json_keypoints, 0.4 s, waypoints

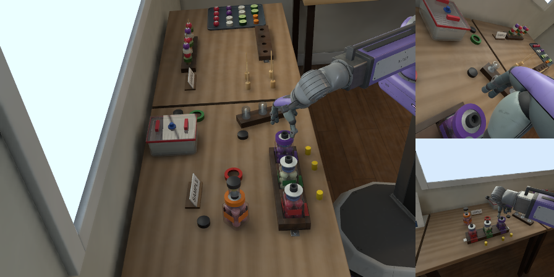R 588 34 150, 2 3 -100, 16 -99 -3, 74, tips 15 3 122, 24 92 122, 6 93 123, -9 31 78, -18 32 70. Base. Camera 1130 1054 1071, -21 -74 -64, -93 34 -9
{"arm": {"points": [585.2, 30.3, 269.9, 580.3, 80.6, 151.3, 595.7, -12.4, 148.7], "thumb": [15.1, 2.8, 122.1], "index": [23.5, 91.6, 122.1], "middle": [6.5, 92.6, 122.8], "ring": [-8.5, 31.3, 78.5], "little": [-18.0, 32.0, 70.5]}, "base": [0.0, 0.0, 0.000]}

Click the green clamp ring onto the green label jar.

{"arm": {"points": [618.3, -117.4, 262.5, 613.8, -68.1, 143.3, 625.9, -162.3, 141.7], "thumb": [15.2, 2.6, 122.1], "index": [24.1, 91.3, 122.7], "middle": [6.5, 93.2, 122.8], "ring": [-8.5, 30.7, 77.3], "little": [-17.7, 32.5, 70.5]}}
